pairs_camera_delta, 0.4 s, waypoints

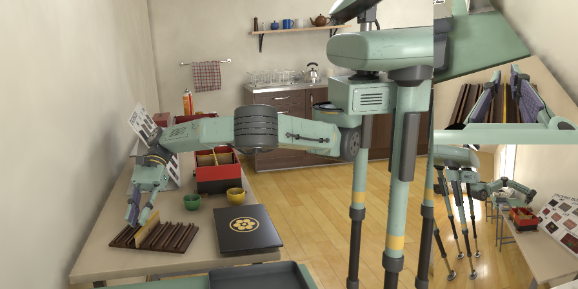R -200 184 875, -17 79 -60, -96 0 27, 19. Base. Camera 1290, -7 -96 -28

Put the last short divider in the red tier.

position x=+3 y=+31 z=+9 | base forward=+0 left=+0 turn_left=+0.0
